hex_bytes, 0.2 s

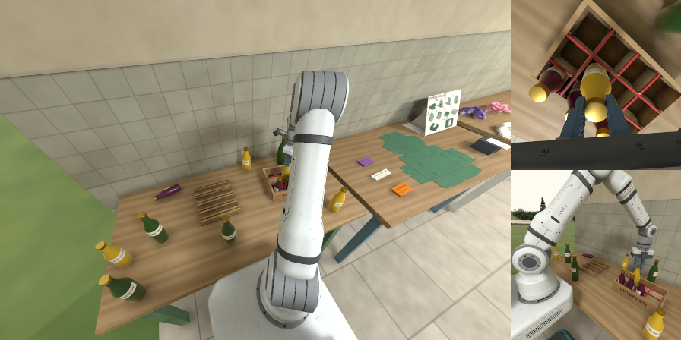R 170 584 637, 0 100 0, 50 0 87, 24. Base. Camera 769, 0 71 71, 100 0 0

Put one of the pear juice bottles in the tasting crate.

8017FC8B9800800800FFD800800800
